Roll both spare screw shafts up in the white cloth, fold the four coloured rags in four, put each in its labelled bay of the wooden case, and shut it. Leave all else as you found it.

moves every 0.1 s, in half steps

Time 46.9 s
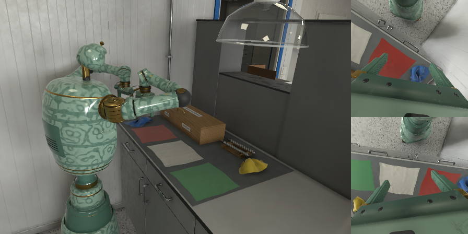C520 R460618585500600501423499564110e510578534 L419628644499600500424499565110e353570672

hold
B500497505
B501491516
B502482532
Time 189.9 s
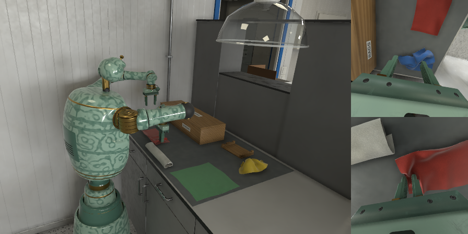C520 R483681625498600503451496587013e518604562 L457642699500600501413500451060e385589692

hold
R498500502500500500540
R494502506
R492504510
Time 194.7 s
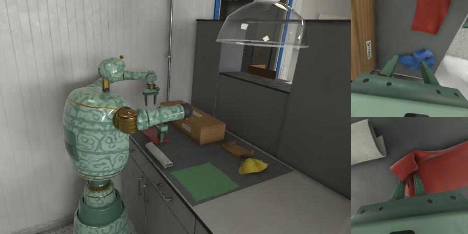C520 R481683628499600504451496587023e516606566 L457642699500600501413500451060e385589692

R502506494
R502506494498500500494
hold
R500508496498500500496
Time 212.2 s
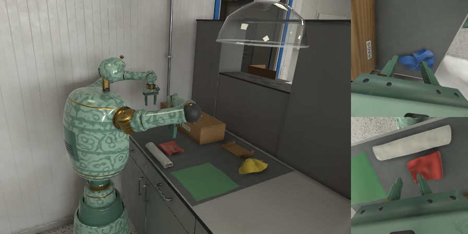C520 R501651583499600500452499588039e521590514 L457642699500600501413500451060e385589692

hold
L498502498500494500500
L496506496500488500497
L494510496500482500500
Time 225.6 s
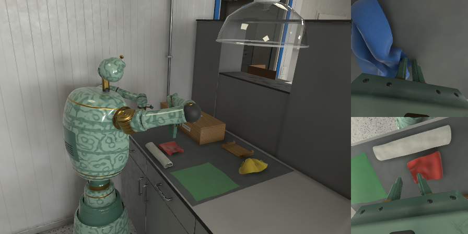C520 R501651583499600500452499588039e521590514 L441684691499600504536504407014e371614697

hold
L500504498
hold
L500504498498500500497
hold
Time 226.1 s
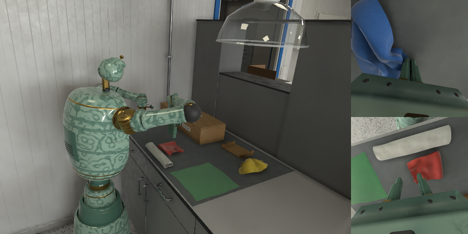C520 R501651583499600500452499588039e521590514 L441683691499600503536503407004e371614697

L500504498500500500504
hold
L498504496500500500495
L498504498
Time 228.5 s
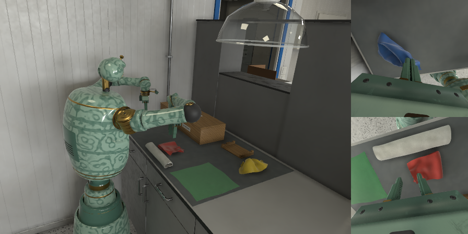C520 R501651583499600500452500588039e521590514 L450649685504600503507503400001e377597696

L524446486502518496500
L522446486502518496500
L520444484504520496500
L520444484504520496500
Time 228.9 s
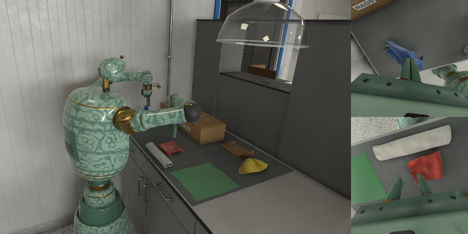C520 R501651583499600500452500588039e521590514 L455638682507600504493504400001e381591694

L520444484506520496500
L520444486508522496500
L520442486508522494500
L520444486508522494500
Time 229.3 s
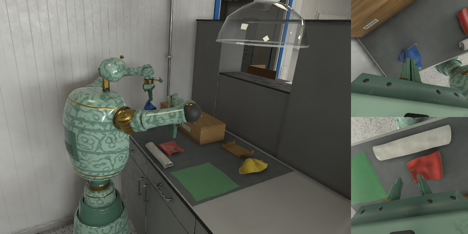C520 R501651583499600500452500588039e521590514 L460626679512599507478510403001e384584691

L520444484510522494500
L520444484510522494500
L518444484508522494500
L518444484508522494500
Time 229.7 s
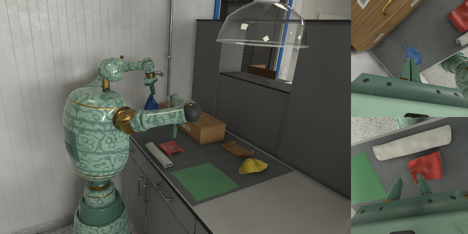C520 R501651583499600500452500588039e521590514 L464614675517598511462517409001e386577687

L518444484510522494500
L520444482510522494500
L520442480510522494500
L518444480508520494500
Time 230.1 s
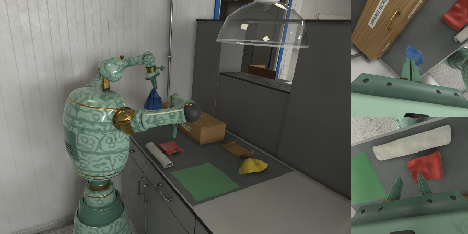C520 R501651583499600500452500588039e521590514 L468602672524596515449525418001e389570683

L516450484508518494500
L512460488506516496500
L510470490506512496500
L506480492504508498500
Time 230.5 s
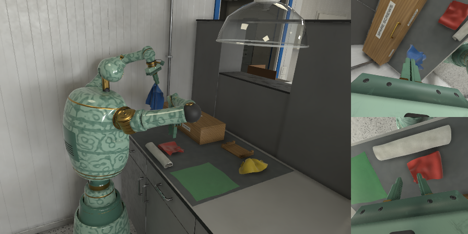C520 R501651583499600500452500588039e521590514 L471593669529594516441531425001e390566679

L502490496
hold
hold
hold
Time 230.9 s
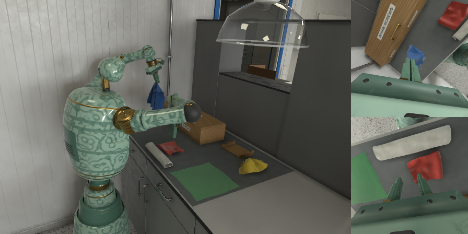C520 R501651583499600500452499588039e521590514 L472592668529594516440531427001e391565678

hold
hold
hold
hold
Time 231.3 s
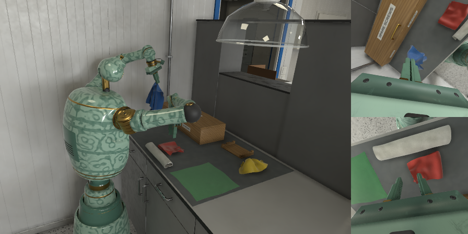C520 R501651583499600500452499588039e521590514 L472592668529594516440531427001e391565678

hold
hold
hold
hold
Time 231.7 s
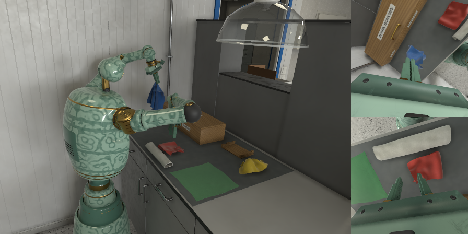C520 R501651583499600500452499588039e521590514 L472592668529594516440531427001e391565678

hold
hold
hold
hold
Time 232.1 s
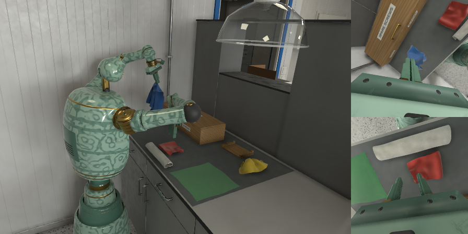C520 R501651583499600500452499588039e521590514 L472592669529594516440531427001e391565678

hold
hold
hold
hold
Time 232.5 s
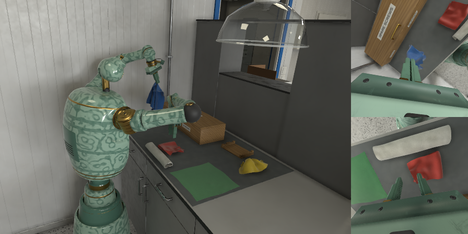C520 R501651583499600500452499588039e521590514 L472592669529594516440531427001e391565678

hold
hold
hold
hold
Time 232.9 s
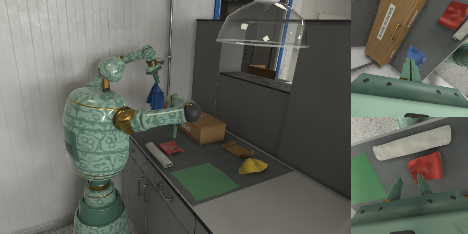C520 R501651583499600500452499588039e521590514 L472592669529594516440531427001e391565678

hold
hold
hold
hold
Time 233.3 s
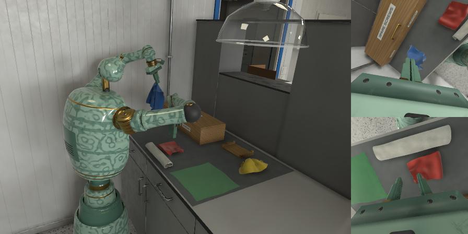C520 R501651583499600500452499588039e521590514 L472592668529594516440531427001e391565678

hold
hold
hold
hold
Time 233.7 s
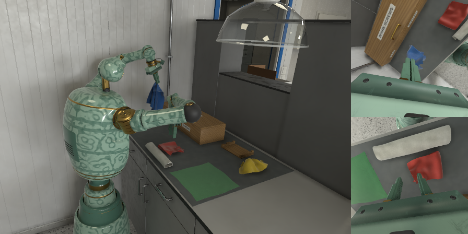C520 R501651583499600500452499588039e521590514 L472592668529594516440531427001e391565678

hold
hold
hold
R498498502502504502500 L500498500502506500500
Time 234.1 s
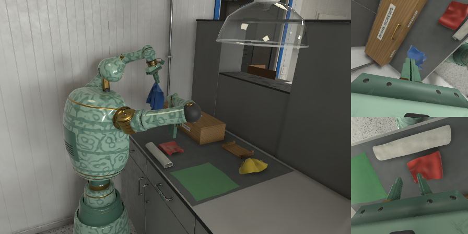C520 R501651583499600500452499588039e521590514 L472592669529594516439531427001e391565678

R496496506504510504500 L500498500504510500500
R496494512506514508500 L498498500504514502500
R496492516508518512500 L498496498506516502500
R494490518510522514500 L500496500506520504500
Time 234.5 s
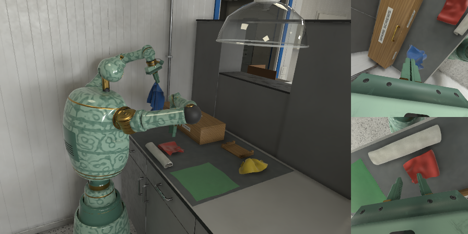C520 R500650586493600506463492592039e521591513 L472591669530594517431533435001e390565678

R492492520510524514500 L500498500506522504500
R492490522510526514500 L500498498506522504500
R492490524510524516500 L498498500508522502500
R492490526512524516500 L498496500508522502500
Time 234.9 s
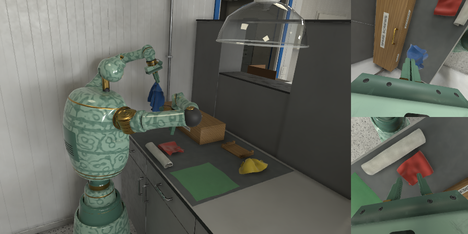C520 R499648591483597515482482597039e522594512 L472591669530594516421534449001e390564678

R492492526512526514500 L498496500508520504500
R492492526510526514500 L500498498506520504500
R492492528510524516500 L500498498506522504500
R492492530512524514500 L500498500508522504500
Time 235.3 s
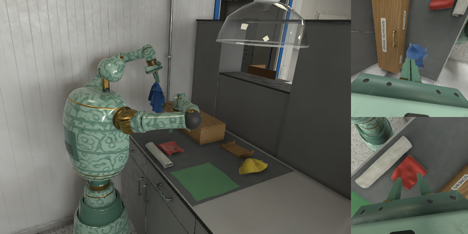C520 R497646597477594527503473596039e522597511 L472591669530594516413534464001e390564677

R492492530512524514500 L500498500508522504500
R490492528512524514500 L498498498506522502500
R492494530512524516500 L498496500506522502500
R492494532510524516500 L498498500508522504500
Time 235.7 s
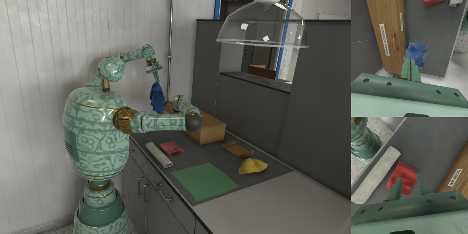C520 R496645604473588539523467591039e522600511 L472590669530594516408533481001e390563677

R492494532510524514500 L500498500508522504500
R492496532510524514500 L500498498508522504500
R490496532512522516500 L498498498506522504500
R488496532510520522500 L498498498506522504500
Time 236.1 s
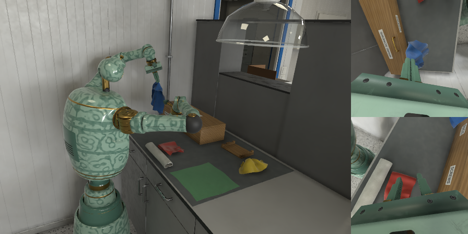C520 R494644610471582549540464584039e523602512 L472590669530594516405531496001e390563677

R488496534510516524500 L500498500508522504500
R488496536510514526500e502512514 L500498500508524504500
R486496536508514526500 L500498500508524504500
R486496538508514526500 L498498500508524504500
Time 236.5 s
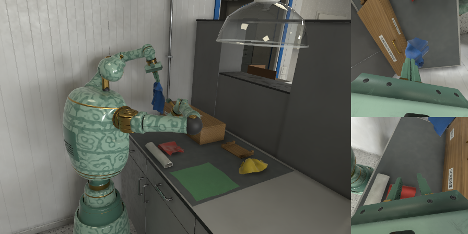C520 R492644618462572558556468576039e524605515 L472590669530594516405528514001e389562677

R486496540508514526500 L498500500508524504500
R488494540510514526500 L500498500508524504500
R486494542510514526500 L498498498508524504500
R484494542510514526500 L498498498508524504500
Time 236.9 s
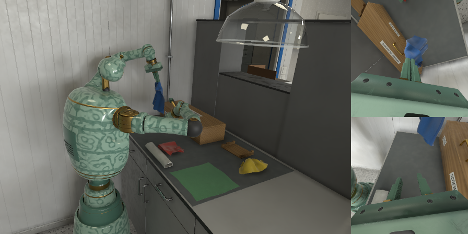C520 R489643628455559567571477567039e525610519 L472590669530594516409523535001e389561676

R486494544508514524500 L498498498508524504500
R486494544508514524500 L500498498508524504500
R486494546510514526500 L500498500508524504500
R484494546510514526500 L498498500508524504500
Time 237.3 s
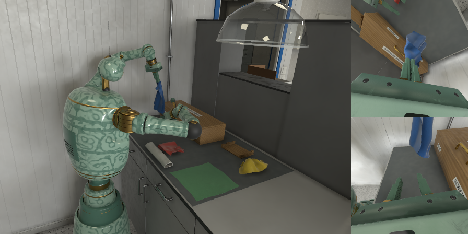C520 R486642638452545575580488558039e525616525 L472590669530594516417518552001e389561676

R486494546508514524500 L498498500508522504500
R486494542508512522500 L498500500506520504500
R488496534508510520500 L500500498506518504500
R492498526506508514500 L500498498504512502500
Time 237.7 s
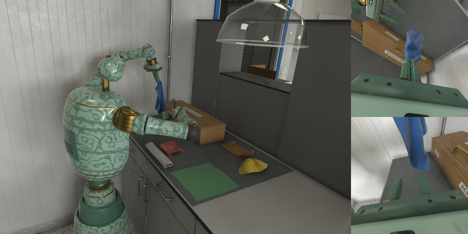C520 R484641646452534581586497552039e524622531 L472590669530594516424513564001e389561676

R494498516504506508500 L500498498502508502500
R496498508502504504500
hold
hold
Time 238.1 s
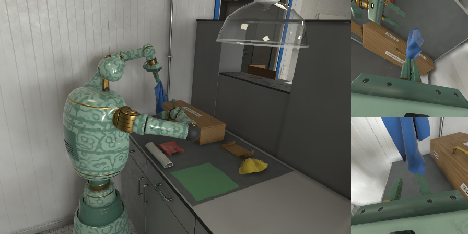C520 R483640649453531583587500549039e524622532 L472590669529594516426512566001e389560676

hold
hold
hold
hold
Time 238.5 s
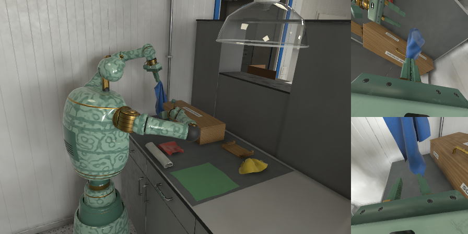C520 R483641649453531583587500549039e524622532 L472590669529594516426512566001e389560676

hold
hold
hold
hold
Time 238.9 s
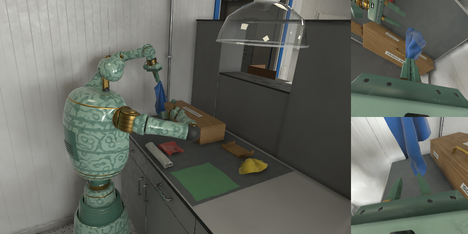C520 R483641649453531583587500549039e524622532 L472590669529594516426512566001e389560676

hold
hold
hold
hold
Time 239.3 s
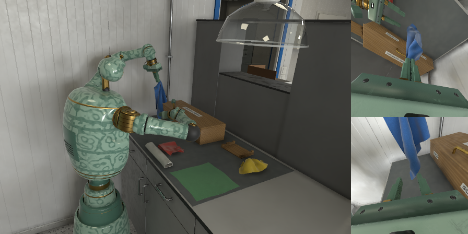C520 R483641649453531583587500549039e524622532 L472590669529594516426512566001e389560676

hold
hold
hold
hold
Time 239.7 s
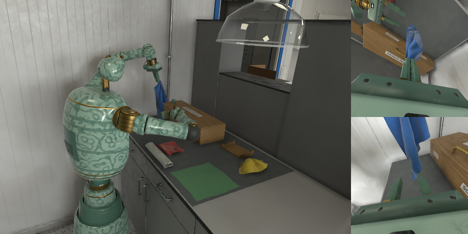C520 R483641649453531583587500549039e524622532 L472590669529594516426512566001e389560676

hold
hold
hold
hold
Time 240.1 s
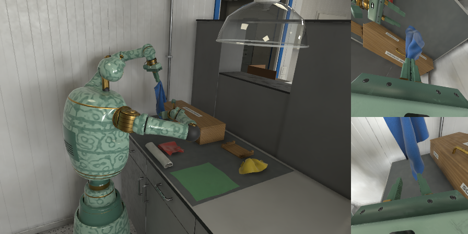C520 R483641649453531583587500549039e524622532 L472590669529594516426512566001e389560676

hold
hold
hold
hold
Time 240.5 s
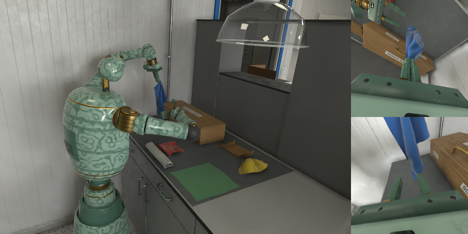C520 R483641649453531583587500549039e524622532 L472590669529594516426512566001e389560676

hold
hold
hold
hold
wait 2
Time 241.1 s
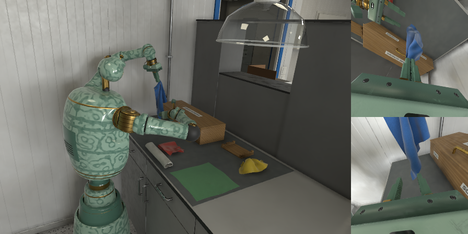C520 R483641649453531583587500549039e524622532 L472590669529594516426512566001e389560676

hold
hold
hold
hold
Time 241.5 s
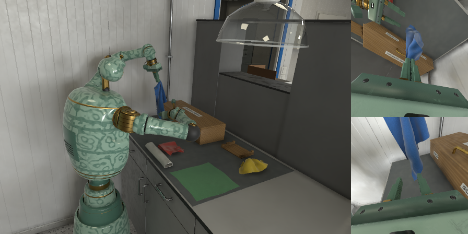C520 R483641649453531583587500549039e524622532 L472590669529594516426512566001e389560676

hold
hold
hold
hold
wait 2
